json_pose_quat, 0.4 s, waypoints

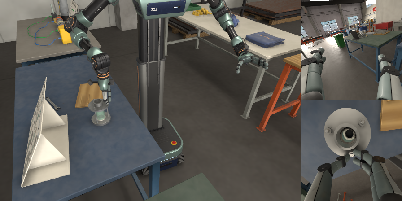R 313 -415 127, 0 0 -100, -95 30 0, 6, tips 0 -12 146, 12 11 147, -12 10 146. L 467 381 248, 91 -40 -7, -41 -87 -28, 126, tips 0 75 145, 12 -74 147, -12 -74 147. Base. Camera 1243 -519 808, -75 29 -60, 36 93 0
{"right": {"position": [0.313, -0.415, 0.127], "rotation": [0.001, -0.591, 0.807, -0.001], "gripper": 0.006, "thumb": [0.000, -0.012, 0.146], "index": [0.012, 0.011, 0.147], "middle": [-0.012, 0.010, 0.146]}, "left": {"position": [0.467, 0.381, 0.248], "rotation": [0.046, 0.688, -0.250, 0.680], "gripper": 0.126, "thumb": [0.000, 0.075, 0.145], "index": [0.012, -0.074, 0.147], "middle": [-0.012, -0.074, 0.147]}, "base": [0.000, 0.000, 0.000]}

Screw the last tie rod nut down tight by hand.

{"right": {"position": [0.316, -0.419, 0.127], "rotation": [0.001, -0.202, 0.979, -0.002], "gripper": 0.000, "thumb": [0.000, -0.006, 0.144], "index": [0.012, 0.001, 0.144]}}
